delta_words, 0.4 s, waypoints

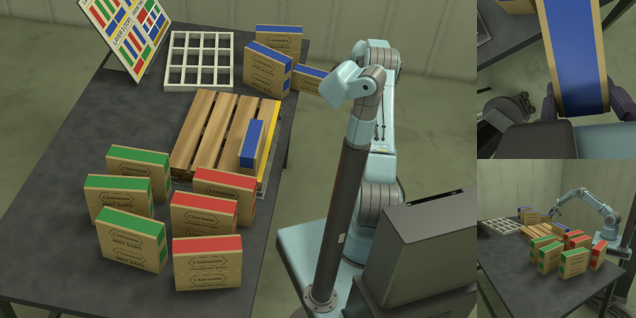R 365 1285 1654, -45 87 20, 41 0 91, 57. Base. Camera 2072, 2 71 70, 100 -3 0

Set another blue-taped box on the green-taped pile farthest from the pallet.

R left 2 up 156 tipaway 0 close 10 B500500500
